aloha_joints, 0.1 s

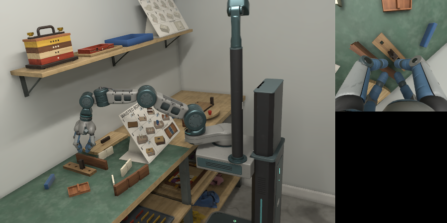R joints -41 7 51 43 -3 72 36, 659 442 125, 19 15 -97, 98 0 19, 28, tips 0 -23 158, 23 0 157, 0 24 157, -24 0 157. Torso joints 577. Base. Camera -485 1410 817, 50 -79 -35, -86 -51 -9
[-0.724, 0.126, 0.896, 0.749, -0.047, 1.252, 0.631, 0.18, 0.000, -0.023, 0.158, 0.023, 0.000, 0.157, 0.000, 0.024, 0.157, -0.024, 0.000, 0.157, 0.577, 0.000, 0.000, 0.000]

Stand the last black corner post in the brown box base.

[-0.726, 0.130, 0.887, 0.766, -0.049, 1.240, 0.631, 0.17, 0.000, -0.023, 0.158, 0.023, 0.000, 0.157, 0.000, 0.024, 0.157, -0.024, 0.000, 0.157, 0.577, 0.000, 0.000, 0.000]
